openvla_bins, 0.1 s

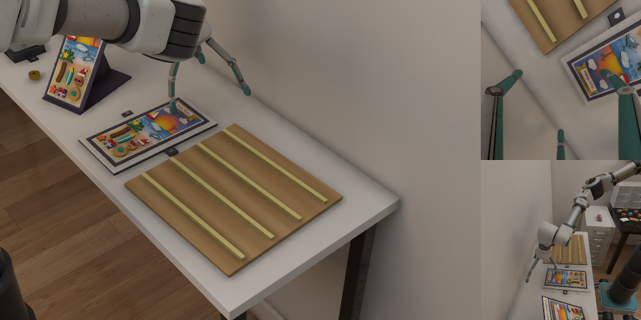R -74 -166 1532, 18 65 74, -92 -15 35, 175, tips 0 -96 200, 84 48 199, -83 48 200. Base. Camera 925, 0 -76 -65

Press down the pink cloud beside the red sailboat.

117 133 122 128 128 128 255 128 128 128 128 128 128 128 128 128 128 128 128
